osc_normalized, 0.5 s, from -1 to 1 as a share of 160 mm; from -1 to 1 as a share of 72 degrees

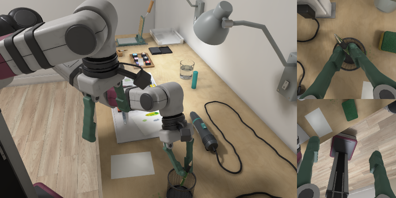R 522 76 341, 0 0 -100, 0 -100 0, 100. L 663 204 139, 44 -29 -85, -50 -87 4, 8. Camera 807 -214 666, -44 70 -56, 85 53 0

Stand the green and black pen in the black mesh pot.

[0.000, 0.000, 0.000, 0.000, 0.000, 0.000, -1.00, 0.018, -0.009, -0.306, 0.008, 0.012, -0.003, 1.00]
